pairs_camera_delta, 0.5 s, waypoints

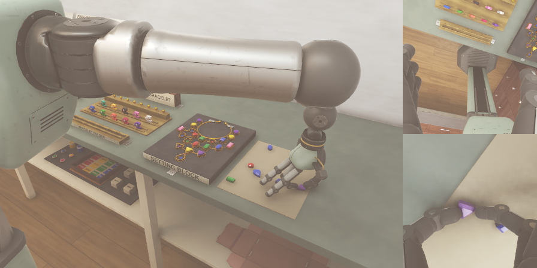R 277 152 853, -5 85 52, -99 4 -15, 15, tips 0 -20 129, 23 99 132, 0 13 130, -23 101 131. L -373 -462 936, 1 85 52, 94 17 -29, 126, tips 0 76 145, 23 -74 147, 0 -74 147, -23 -74 147. Base. Camera 589, -1 -85 -53

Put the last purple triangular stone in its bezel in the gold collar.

R: position x=-49 y=-33 z=+9 rotation rx=-0.1 ry=-5.6 rz=-3.3 grip=-15 thumb thumb_x=+0 thumb_y=+2 thumb_z=-1 index index_x=+0 index_y=-8 index_z=+5 middle middle_x=+0 middle_y=-3 middle_z=-2 ring ring_x=+0 ring_y=-10 ring_z=+7 | L: position x=+0 y=+0 z=+0 rotation rx=+0.0 ry=+0.0 rz=-0.1 | base forward=+0 left=+0 turn_left=+0.0
